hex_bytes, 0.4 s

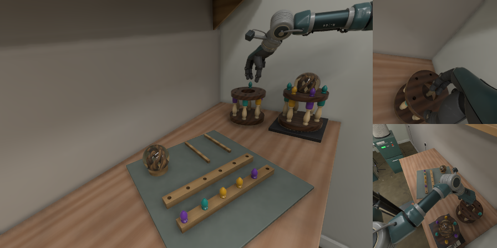R 272 190 785, -4 100 2, -21 -3 98, 38, tips 15 20 125, 24 73 126, 6 73 125, -10 41 65, -22 40 58. Base. Camera 421, -4 44 90, 100 9 0

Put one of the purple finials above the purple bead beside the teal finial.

9D649B90E81C7F35199918008008008008008008008008008017FC80D8067F880D800800800
